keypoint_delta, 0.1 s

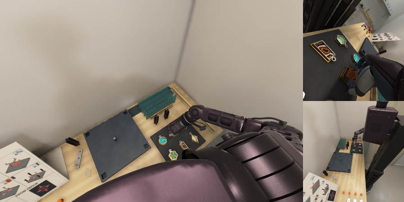R 125 671 212, -10 98 14, -83 0 -56, 14, tips 14 21 91, 14 57 92, 5 37 57, -8 35 51, -18 34 46. Base. Camera 1555, 0 85 53, 100 0 0

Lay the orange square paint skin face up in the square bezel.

R500506498488500493512500508t500504499i501496498m500500499r499500499l499500499 B500500500
